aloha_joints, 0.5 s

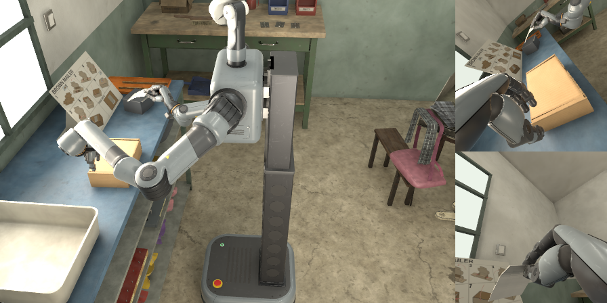R joints -22 29 -13 115 79 58 -32, 503 -393 1001, 96 -24 -10, -5 -53 84, 0, tips 16 40 123, 24 51 125, 6 44 69, -13 41 60. L joints 45 58 -42 99 99 -63 -42, 581 139 1000, 2 -9 -100, -19 98 -10, 35, tips 17 -21 124, 26 -72 125, 6 -72 125, -15 -73 121. Torso joints 726. Base. Camera -42 1313 1981, 8 -79 -61, -100 -8 -2
[0.780, 1.006, -0.728, 1.734, 1.723, -1.097, -0.736, 0.36, 0.017, -0.021, 0.124, 0.026, -0.072, 0.125, 0.006, -0.072, 0.125, -0.015, -0.073, 0.121, -0.381, 0.514, -0.229, 2.016, 1.382, 1.008, -0.553, 0.00, 0.016, 0.040, 0.123, 0.024, 0.051, 0.125, 0.006, 0.044, 0.069, -0.013, 0.041, 0.060, 0.726, 0.000, 0.000, 0.000]

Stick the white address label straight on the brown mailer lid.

[0.780, 1.005, -0.729, 1.732, 1.722, -1.096, -0.737, 0.36, 0.017, -0.021, 0.124, 0.026, -0.073, 0.125, 0.006, -0.072, 0.125, -0.015, -0.073, 0.121, -0.325, 0.433, -0.452, 2.036, 1.266, 1.055, -0.628, 0.00, 0.016, 0.043, 0.122, 0.024, 0.049, 0.124, 0.006, 0.044, 0.068, -0.013, 0.041, 0.061, 0.726, 0.000, 0.000, 0.000]
